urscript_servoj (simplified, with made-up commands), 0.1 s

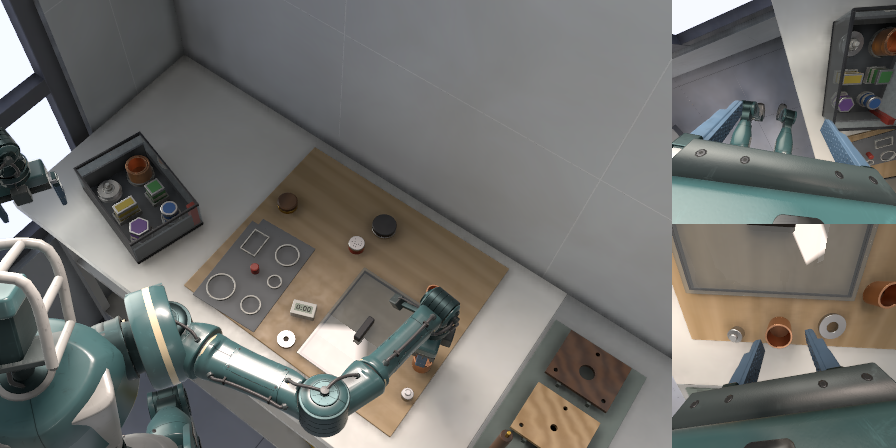R joints 84 142 -97 78 97 -81 -113, -74 -712 879, 0 0 -100, 74 -68 0, 58. L joints 108 5 -91 75 -73 95 -109, 464 -40 1027, 0 0 -100, 0 -100 0, 110. Torso joints 336. Base. Camera -528 -277 2386, 46 -21 -86, -38 -93 3
right: servoj([1.4732, 2.4778, -1.6903, 1.3528, 1.6848, -1.4163, -1.9672])
right: rq_move(121)
left: servoj([1.8792, 0.0792, -1.5913, 1.3026, -1.2751, 1.6560, -1.9081])
left: rq_move(0)
set_torso([0.336])
set_base([0.000, 0.000, 0.0000])

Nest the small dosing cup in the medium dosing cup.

right: servoj([1.4745, 2.4757, -1.6918, 1.3485, 1.6849, -1.4165, -1.9697])
left: servoj([1.8803, 0.0789, -1.5907, 1.3058, -1.2751, 1.6554, -1.9051])
set_base([0.006, 0.004, -0.0179])
